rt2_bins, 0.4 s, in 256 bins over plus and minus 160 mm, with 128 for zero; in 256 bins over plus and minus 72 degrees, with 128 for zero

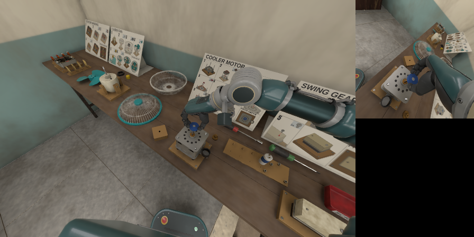R 416 14 193, -1 1 -100, 25 97 1, 28, tips 15 22 124, 24 63 125, 6 66 125, -10 42 56, -22 42 51. Base. Camera 129 13 563, 63 13 -76, 20 -98 0

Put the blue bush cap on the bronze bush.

0 128 130 118 128 128 128 219 128 128 128 128 128 128 128 128 128 128 128 128 128 128 128 128 128 128
